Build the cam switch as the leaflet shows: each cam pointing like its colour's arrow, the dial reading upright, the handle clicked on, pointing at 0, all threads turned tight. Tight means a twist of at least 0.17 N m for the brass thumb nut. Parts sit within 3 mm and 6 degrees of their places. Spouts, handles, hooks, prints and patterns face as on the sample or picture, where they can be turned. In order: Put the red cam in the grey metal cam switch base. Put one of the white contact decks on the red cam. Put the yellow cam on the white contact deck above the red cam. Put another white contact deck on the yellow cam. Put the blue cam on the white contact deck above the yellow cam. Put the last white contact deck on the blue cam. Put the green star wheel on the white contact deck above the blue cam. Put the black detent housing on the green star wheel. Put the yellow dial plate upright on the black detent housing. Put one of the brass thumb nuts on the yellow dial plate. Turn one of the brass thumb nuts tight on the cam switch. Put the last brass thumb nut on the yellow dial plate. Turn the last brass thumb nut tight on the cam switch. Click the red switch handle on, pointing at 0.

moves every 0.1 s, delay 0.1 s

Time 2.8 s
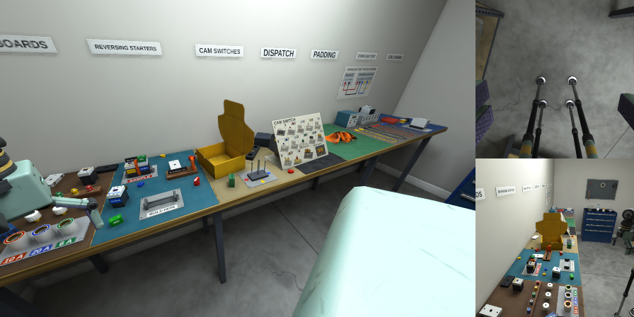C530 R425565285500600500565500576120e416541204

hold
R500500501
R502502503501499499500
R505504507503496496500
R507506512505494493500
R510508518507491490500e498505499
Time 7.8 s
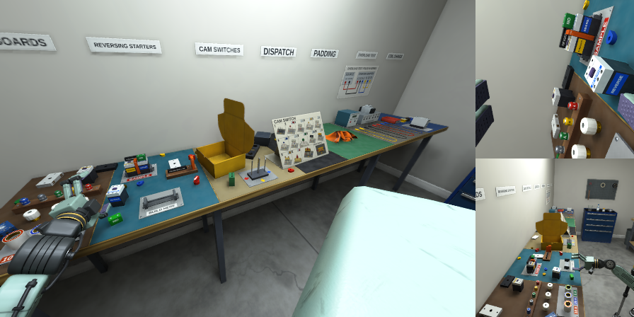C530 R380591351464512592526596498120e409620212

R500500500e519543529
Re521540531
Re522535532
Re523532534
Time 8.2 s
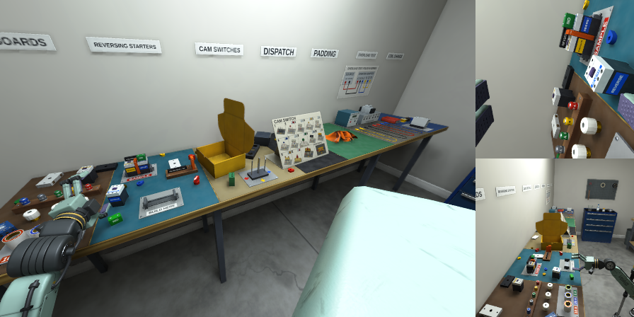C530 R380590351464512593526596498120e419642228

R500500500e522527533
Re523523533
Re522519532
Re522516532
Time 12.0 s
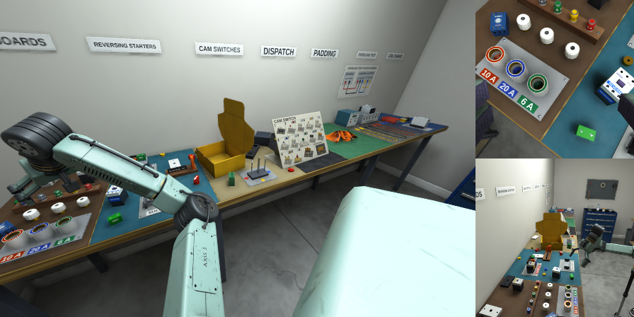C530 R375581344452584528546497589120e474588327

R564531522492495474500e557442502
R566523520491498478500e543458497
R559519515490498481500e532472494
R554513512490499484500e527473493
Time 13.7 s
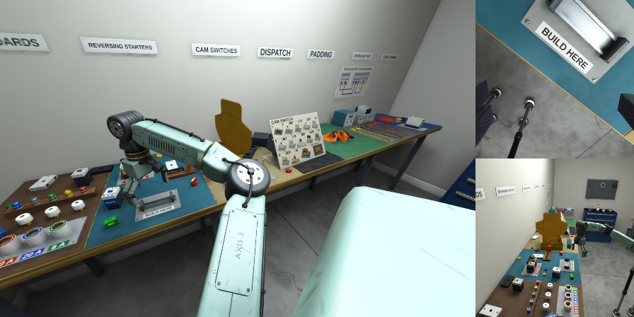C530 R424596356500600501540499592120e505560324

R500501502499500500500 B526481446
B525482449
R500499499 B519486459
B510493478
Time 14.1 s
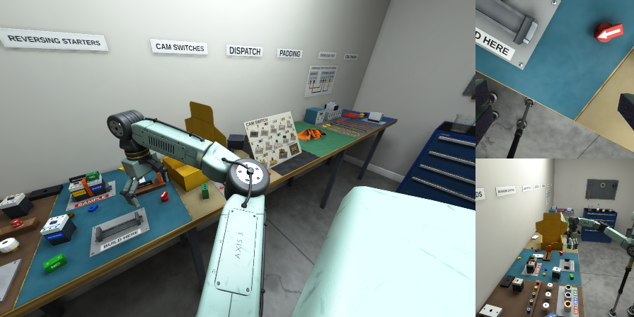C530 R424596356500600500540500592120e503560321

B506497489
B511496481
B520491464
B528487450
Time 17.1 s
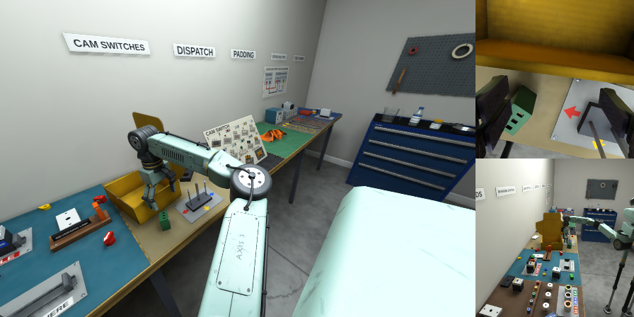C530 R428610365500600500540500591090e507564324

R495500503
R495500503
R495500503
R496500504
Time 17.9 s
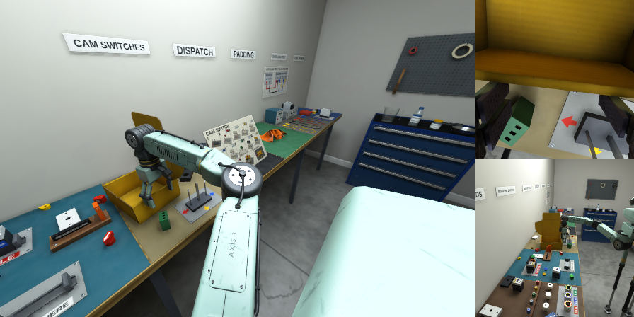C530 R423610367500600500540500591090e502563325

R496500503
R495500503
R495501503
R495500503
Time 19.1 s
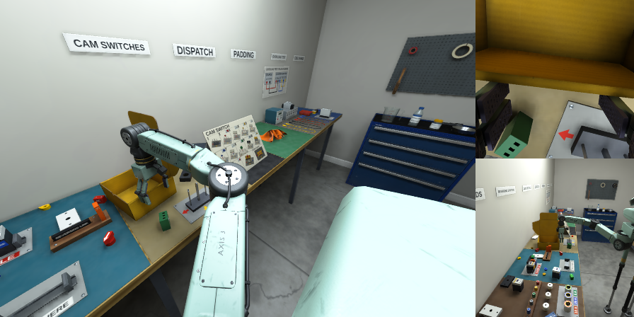C530 R418610371500600500541500591090e494564326

hold
hold
R506494496500500500460
R513485491500500500460
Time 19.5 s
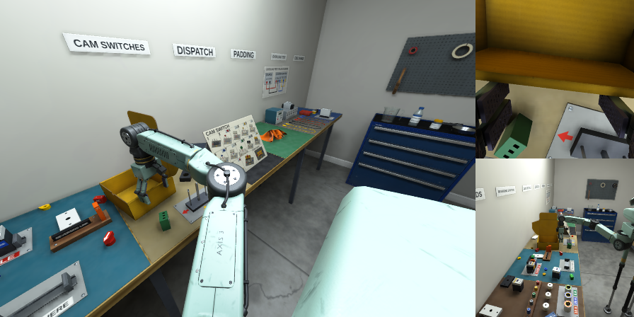C530 R417610372500600500540500591090e493564326

R517470488500500500460e516483494
R521458488499500500460e517477491
R531454491499498500460e522477489
R544459497500495499466e529482488
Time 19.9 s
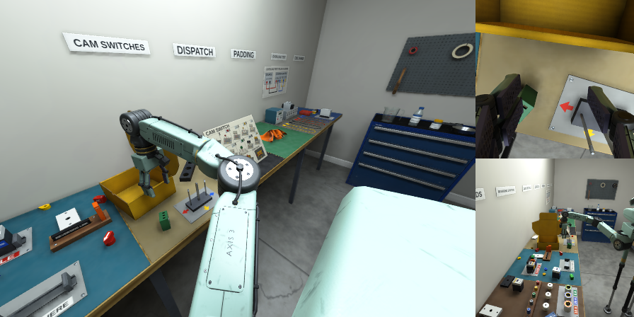C530 R426595367500600500540500592064e500558323

R555473506500492499500e535490488
R561486513499491500500e537497488
R564495520499491500500e535503489
R561502526499492500500e527507492
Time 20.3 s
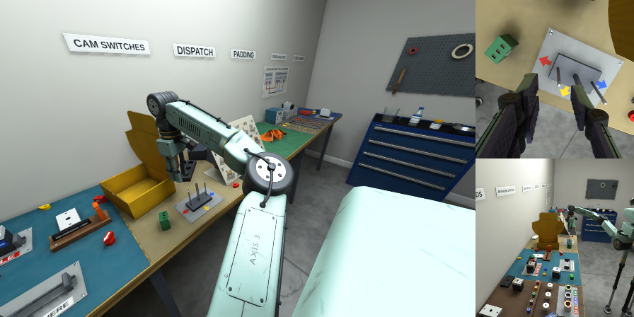C530 R449585371500600500529500596034e515553318

R558509532500493499500e519509495
R554516536500495499500e511510499
R549520539500496499500e504510501
R547524542500496499500
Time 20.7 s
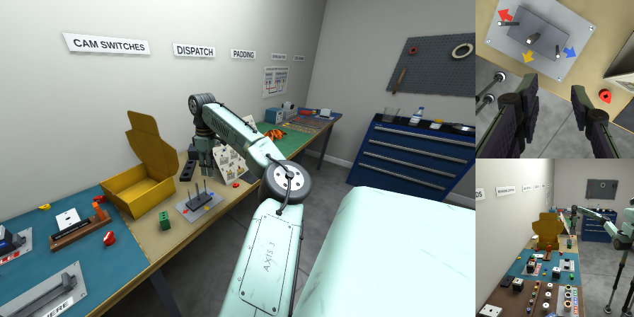C530 R474589385500600499520501598034e524556316

R544528542501497500500
R541531539501497500500
R532538530501498499500
R520543520e497518506
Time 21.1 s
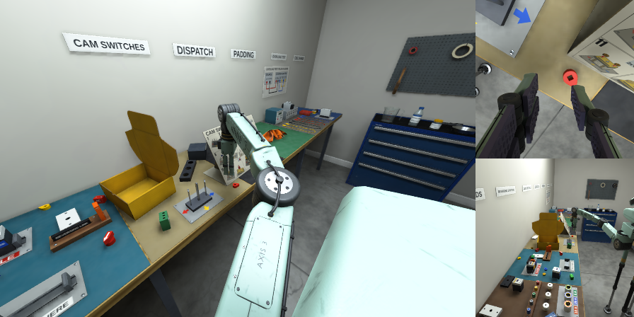C530 R492602402499600499515501599034e521563319

R509537511501499499500e502515502
R503526505e504511500
R500512501
hold
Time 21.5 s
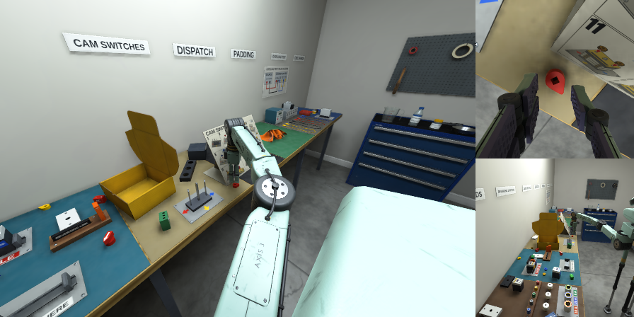C530 R496615406500600499514501599034e520569321

hold
hold
hold
R500506500
R500512500
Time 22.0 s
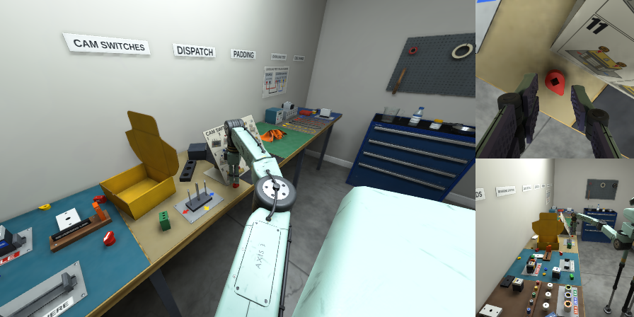C530 R496616406500600499514500599034e521570321

R500517500
R499516500
R499514500
R500511500
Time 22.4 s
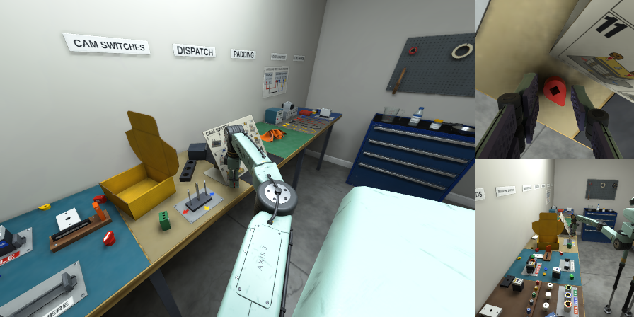C530 R496622406500600499514501599034e522573321

R501507500
hold
R500500500
R500500500500500500487
hold
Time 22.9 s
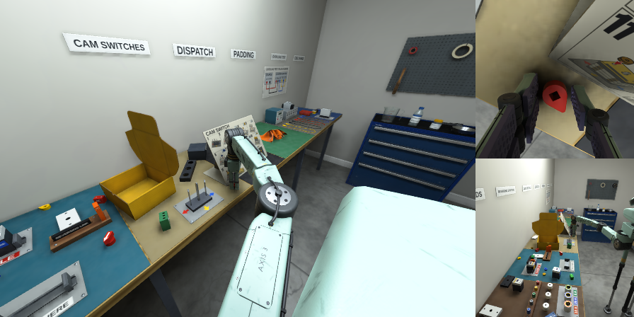C530 R496625406500600499514501599034e523575321

hold
hold
hold
hold
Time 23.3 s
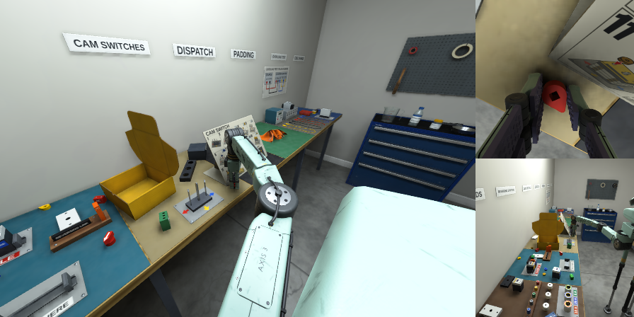C530 R496625406500600499514501599024e523575321

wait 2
R500491500
R499480500
R498466499500501500500
R497456498500505500500e491476499
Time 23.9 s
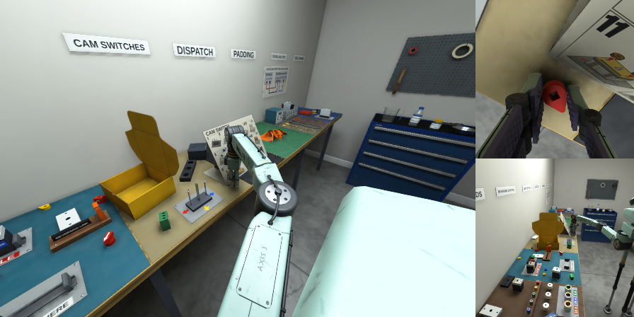C530 R496619406500600499514501599024e521571321

R491457494500517500500e493475497
R485463489500529500500
R482475487500536500500
R481484486500537500500
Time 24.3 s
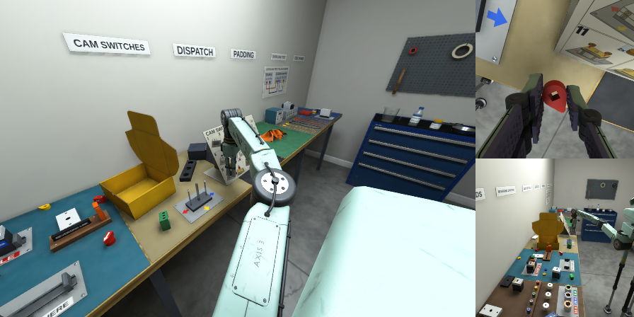C530 R492603403500600500538500593024e520564320

R481490486500538500500e504493497
R481493486500538500500e504491496
R480494486500539500500
R480494486500539500500
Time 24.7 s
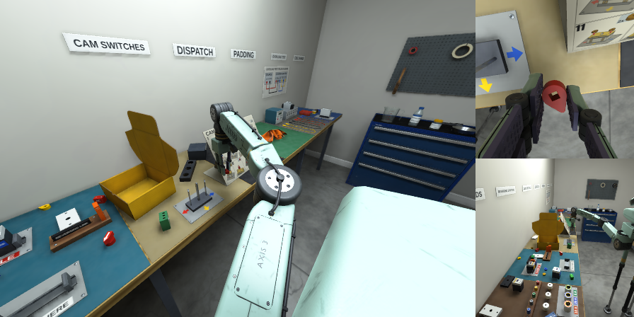C530 R484598397500600500581499558024e522560318

R481494486500539500500
R481494485500538501500e501495499
R481493485500539501500e501492497
R481493486500539500500e498491498
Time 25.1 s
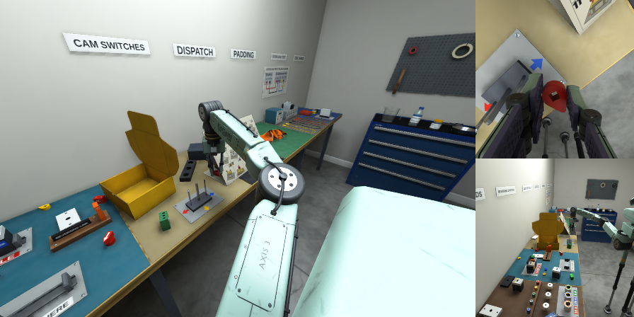C530 R475595391501600500600499505024e522559317

R480494486499538500500e497493498
R480494486500538501500e497492499
R480494486500538501500e498490497
R482495486500538500500
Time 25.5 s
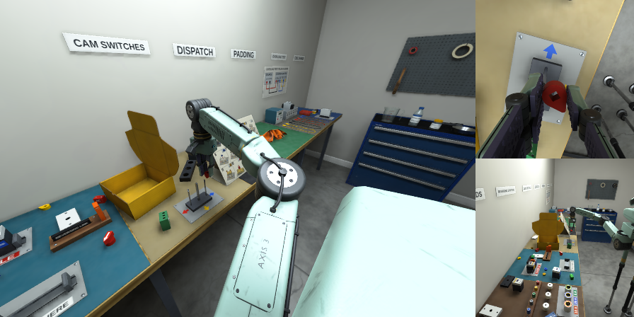C530 R467592384500600500587500450024e522555316

R482498486500537500500
R483502487500534500500
R488508492500524500500
R493512496500513501500
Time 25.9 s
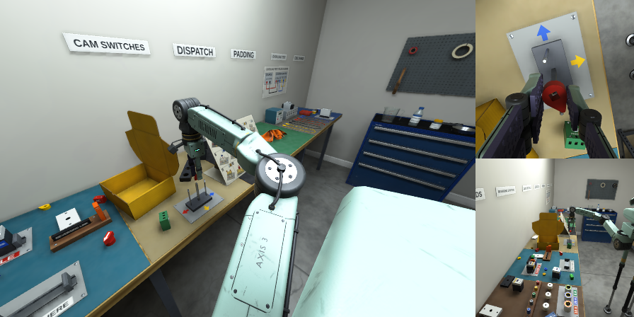C530 R459592378501600500549500413024e521552316

R498509498499505501500
hold
R500500500500500500500
hold
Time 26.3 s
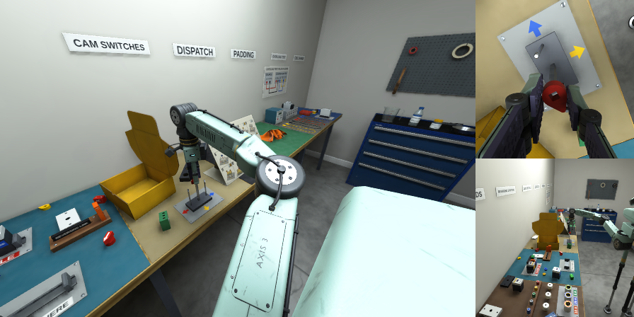C530 R458595377500600499537499407024e521553316

hold
R500503501500502500500
R500507501500504500500e501499499
R499509501
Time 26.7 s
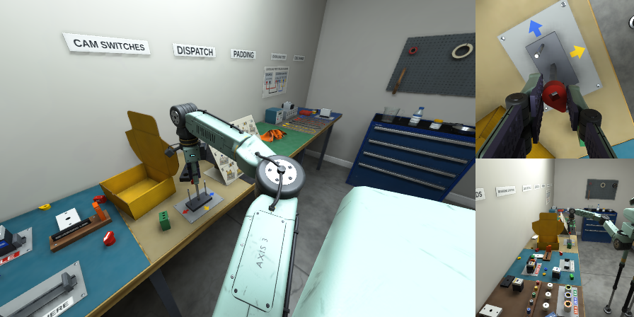C530 R457595377500600500536500407024e521554316

R500510500
R500516500
R501522500
R500531500
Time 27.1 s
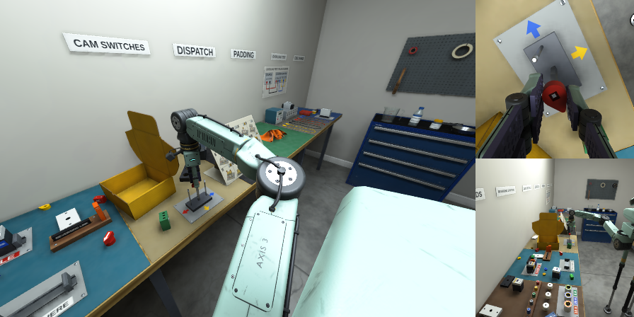C530 R457601377500600500534500406024e522555316

R500538500e507517502
R500536500e506514501
R500529500
R500518500
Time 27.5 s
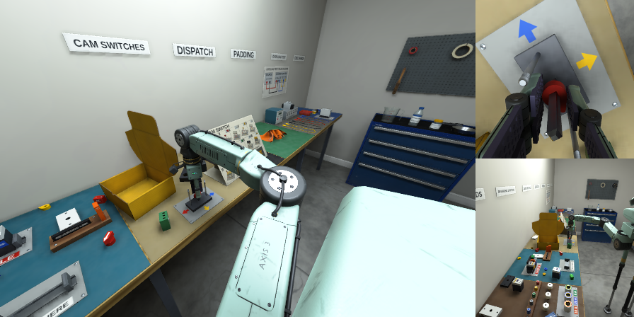C530 R457615377500600499534499406024e524562317

R500510500
R500504500
hold
hold
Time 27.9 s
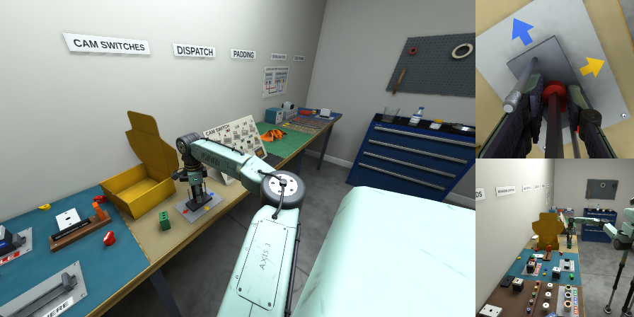C530 R457620377500600500534500406024e525564318

R500501500500500500509
hold
hold
hold
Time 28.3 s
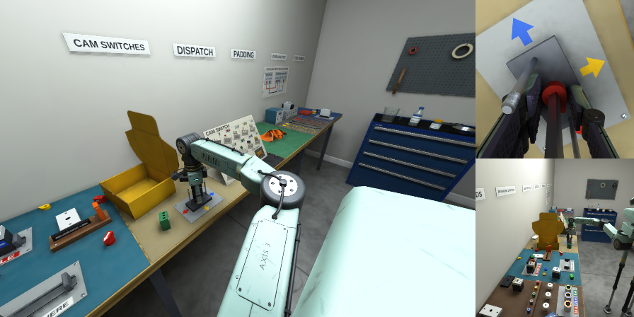C530 R457621377500600500534499406032e525565318

hold
hold
R500492500
R500482500
R500470500
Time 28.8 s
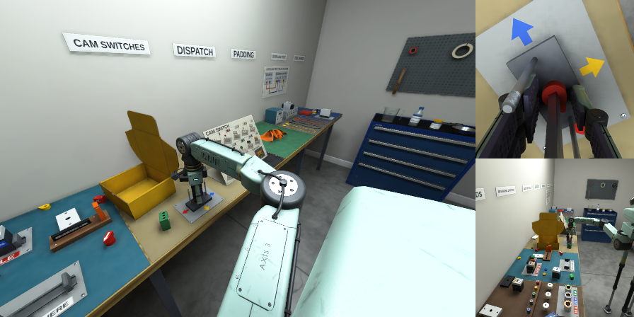C530 R457619377500600500534500406033e525564318

R500461500e494480497
R500456500e492476496
R500456498500500500532e493477495
R501459491
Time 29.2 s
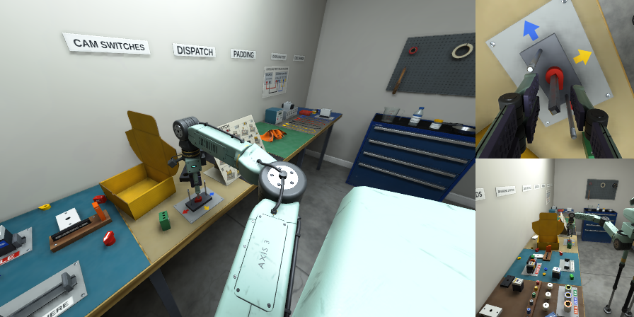C530 R458604377500600500534500406033e523556317

R503465482
R506477470
R508492463
R507500469
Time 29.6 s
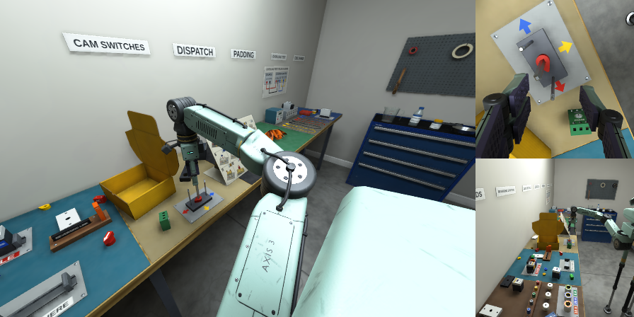C530 R459589370500600500534500406057e525549312

R505501479e514496490
R502501489
hold
hold
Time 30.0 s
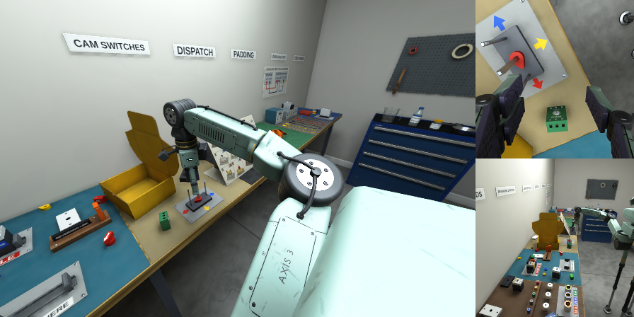C530 R461589360500600500534500406065e532548308

hold
Re500505502
Re500514506
Re500521509
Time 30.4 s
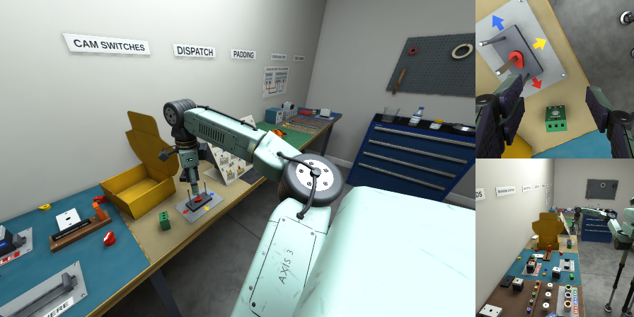C530 R461589360500600500534500406065e532549308

Re500518508
hold
R500500500
hold
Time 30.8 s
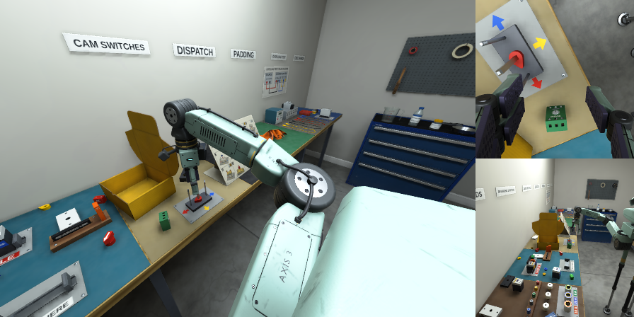C530 R461589360500600500534500406065e532555311

hold
B501501501
B507506509
B518516523
B529526536
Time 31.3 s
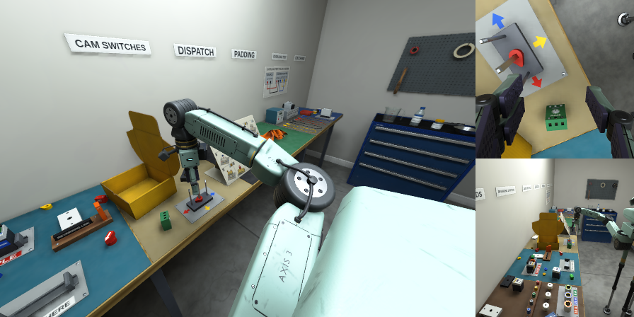C530 R461589360500600500534500406065e531555311

B536532544
B537533546
B534531542
B527525534
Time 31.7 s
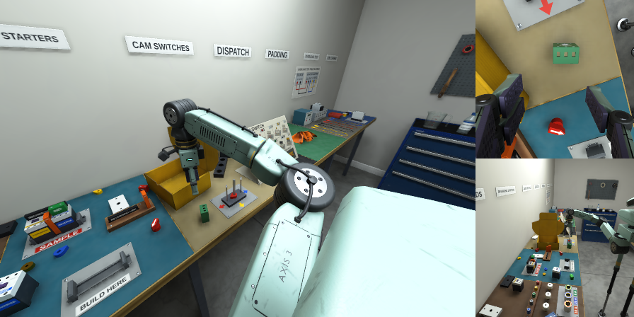C530 R461589360500600500534500406065e532555311

B516514521
B508506510
B511506512
B523514524
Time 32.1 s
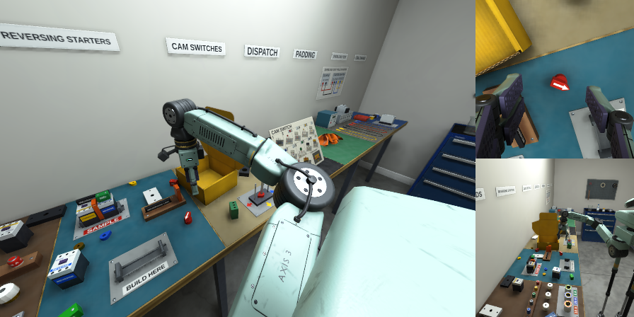C530 R461589360500600500534500406065e530555311

B536523538
B543527545
B544527546
B539524541
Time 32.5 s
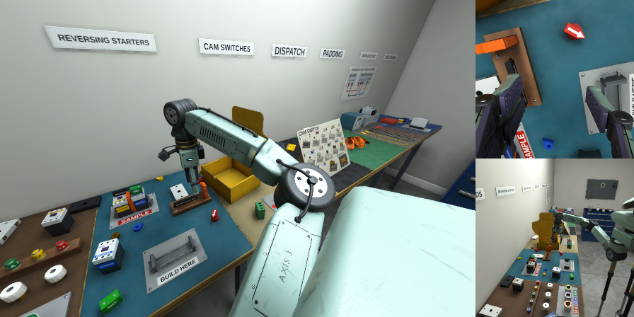C530 R461589360500600500534500406065e532555311

B528518530
B514509514
B508504509
B517505518
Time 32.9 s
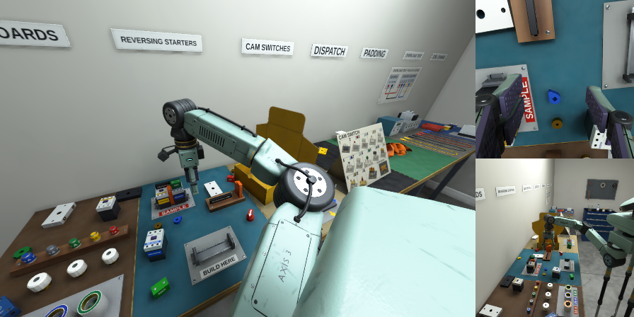C530 R461589360501600500534499406065e533555311

B533511533
B545516544
B550518549
B547517545
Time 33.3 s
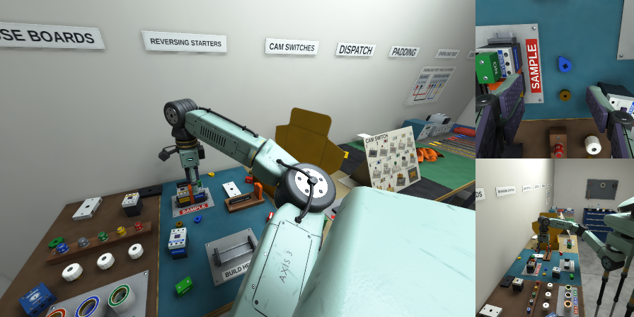C530 R461589360500600500534500406065e532555311

B538514537
B523508523
B508503509
hold
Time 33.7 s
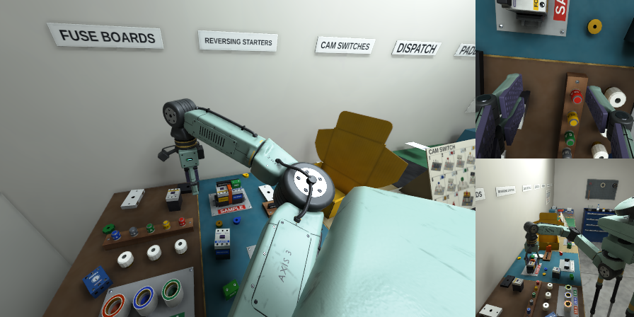C530 R461589360501600500534499406065e533555311

hold
hold
hold
hold
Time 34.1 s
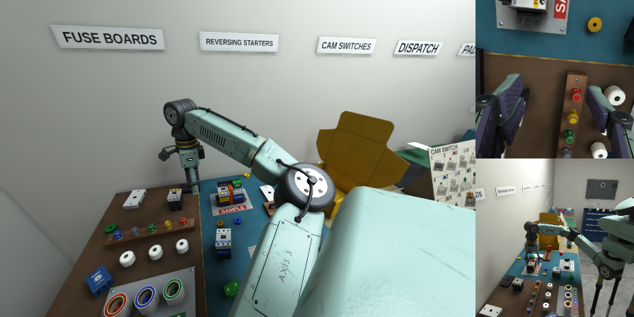C530 R461589360500600500534500406065e532555311

R492501502500496500500
R482503504501491500500
R468507507502484500500
R457509510503477500500
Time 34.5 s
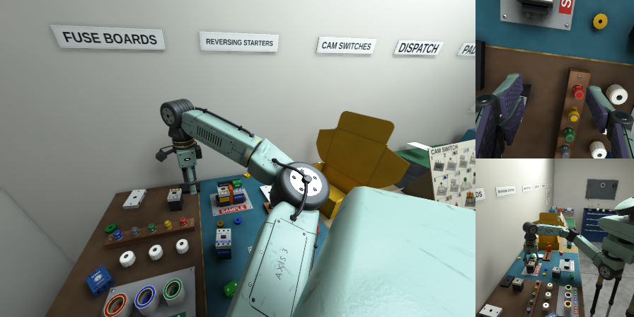C530 R458589361500600500540500408065e529555313

R446511513503472500500e458505520
R440512515503469499500e451504519
R437512515504467499500e446505517
R436513515504466499500e445506513
